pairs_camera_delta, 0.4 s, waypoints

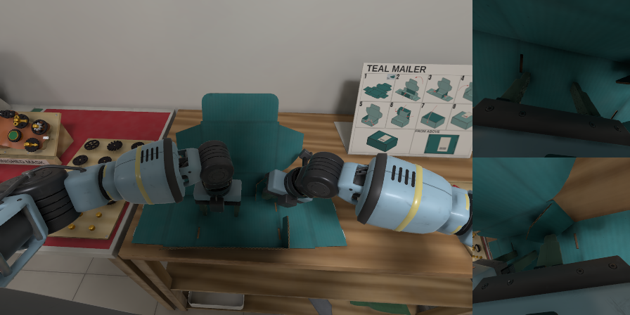R 85 104 609, -42 33 84, 89 32 32, 0. L -44 150 609, 0 67 74, 100 3 -3, 76. Base. Head 9 46. Camera 1357, 0 -69 -72

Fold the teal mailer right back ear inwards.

R: position x=-16 y=-3 z=+20 rotation rx=+1.4 ry=+2.1 rz=-1.0 grip=+1 | L: position x=+0 y=+9 z=+6 rotation rx=-0.2 ry=+0.7 rz=+0.4 | base forward=+0 left=+0 turn_left=+0.0
